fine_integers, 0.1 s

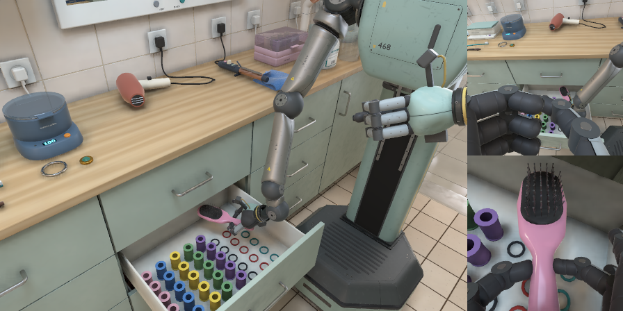R 468 -310 107, 20 -74 -65, -88 -42 21, 18, tips 0 -21 128, 23 78 146, 0 15 130, -23 77 145. L 523 103 742, 17 -89 -42, -98 -9 -19, 0, tips 0 0 145, 23 -11 108, 0 -11 108, -23 -11 108. Camera 1073 338 1040, -56 -59 -58, -73 68 1
46834,-30958,10746,20966,-11847,7790,1752,0,-2059,12811,2303,7773,14552,0,1463,13045,-2303,7715,14502,52256,10274,74197,15664,-16010,11856,0,0,-41,14486,2303,-1086,10832,0,-1138,10798,-2303,-1086,10832

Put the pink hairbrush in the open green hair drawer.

46836,-31027,9802,20961,-11844,7800,261,0,-775,12220,2303,7763,14560,0,-736,11550,-2303,7779,14483,52224,10277,73230,15667,-16016,11852,0,0,-81,14475,2303,-1099,10866,0,-1123,10782,-2303,-1099,10866
